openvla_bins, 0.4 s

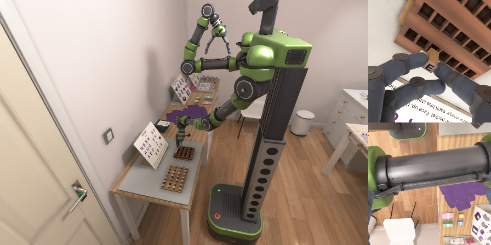R 217 -461 1116, 4 83 55, -98 -9 20, 126, tips 0 -75 146, 12 74 147, -12 74 147. L -49 198 1437, -21 79 57, 26 61 -75, 0, tips 0 13 145, 12 -11 145, -12 10 129. Base. Camera 1831, -3 -83 -56

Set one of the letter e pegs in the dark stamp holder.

128 128 128 128 128 128 255 128 128 128 128 128 128 128 128 128 128 135 132 128 128 128 1 128 128 128 128 128 128 128 128 128 128 128 128
